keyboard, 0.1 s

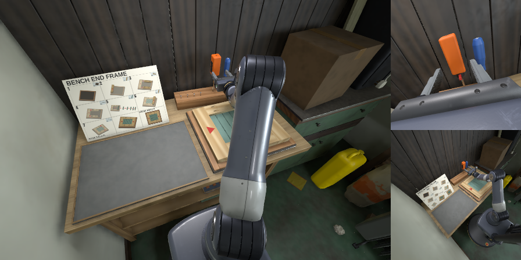R 127 459 790, -26 1 97, 97 0 26, 64. Base. Head -20 49. Camera 680, 0 75 66, 100 0 0

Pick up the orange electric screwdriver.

> f1 w2
